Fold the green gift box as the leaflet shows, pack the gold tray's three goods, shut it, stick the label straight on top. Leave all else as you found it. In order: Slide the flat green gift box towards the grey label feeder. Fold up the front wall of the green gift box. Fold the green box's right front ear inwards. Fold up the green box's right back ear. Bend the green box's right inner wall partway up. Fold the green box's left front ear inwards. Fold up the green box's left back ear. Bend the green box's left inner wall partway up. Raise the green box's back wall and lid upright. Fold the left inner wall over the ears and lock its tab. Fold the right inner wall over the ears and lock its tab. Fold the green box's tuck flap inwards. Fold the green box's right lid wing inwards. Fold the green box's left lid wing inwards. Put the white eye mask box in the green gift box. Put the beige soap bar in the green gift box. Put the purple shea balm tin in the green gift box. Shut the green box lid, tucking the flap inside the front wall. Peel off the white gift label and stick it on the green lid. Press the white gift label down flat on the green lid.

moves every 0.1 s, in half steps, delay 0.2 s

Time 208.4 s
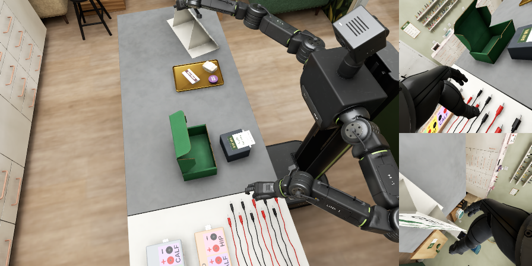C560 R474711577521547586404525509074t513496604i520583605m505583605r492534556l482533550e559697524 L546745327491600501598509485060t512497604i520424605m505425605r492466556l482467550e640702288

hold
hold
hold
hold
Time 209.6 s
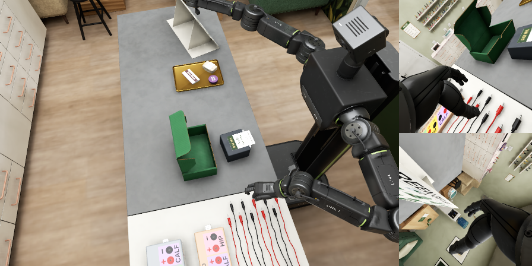C560 R476704590530526592405518526074t513496604i520583605m505583605r492534556l482533550e554695519 L546745327491600501598509485060t512497604i520424605m505425605r492466556l482467550e640702288

hold
R532508543501476494500
R560520584502452488500
R589534619503432482500
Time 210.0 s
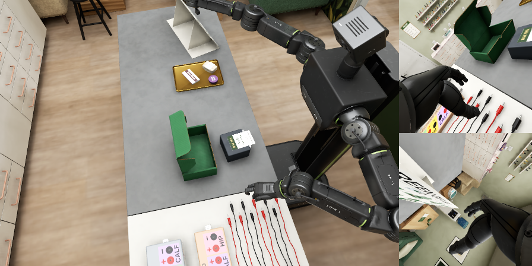C560 R476704590529526592405518525074t513496604i520583605m505583605r492534556l482533550e554695519 L546745326491600501598509485060t512497604i520424605m505425605r492466556l482467550e640702288

R598544626503424480500
R585550610505430483500
R563554588504438486500
R547556574504448488500
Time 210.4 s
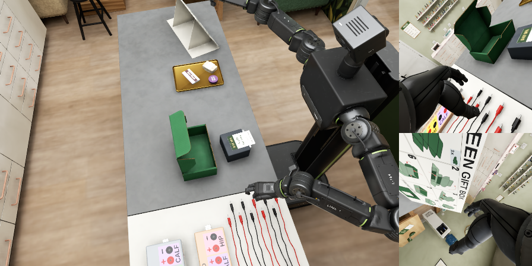C560 R487710608499524597404528492074t513496604i520583605m505583605r492534556l482533550e573698534 L547745327491600501598509485060t512497604i520424605m505425605r492466556l482467550e641702288

R536544558503462494500
R525524538504476499500
hold
hold
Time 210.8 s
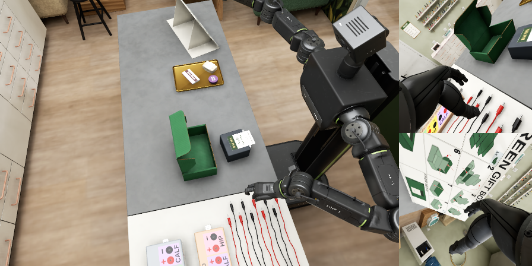C560 R493719619474523594412534467074t513496604i520583605m505583605r492534556l482533550e581700538 L546745326491600501598509485060t512497604i520424605m505425605r492466556l482467550e640702288

hold
hold
hold
hold
